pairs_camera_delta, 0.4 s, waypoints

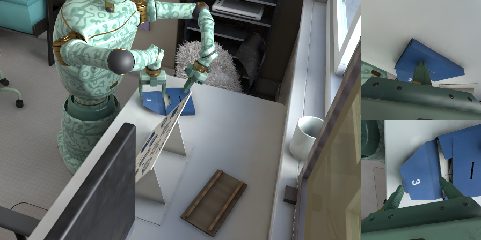R -131 -118 1676, -9 75 65, 99 -2 16, 90. L 22 -143 1746, -51 79 34, 49 60 -64, 0. Base. Camera 1065, 9 -75 -65

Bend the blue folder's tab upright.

R: position x=+0 y=+2 z=+1 rotation rx=-0.5 ry=-2.4 rz=+2.6 grip=-1 | L: position x=-1 y=+3 z=+2 rotation rx=+0.1 ry=-0.1 rz=+0.2 | base forward=+0 left=+0 turn_left=+0.0
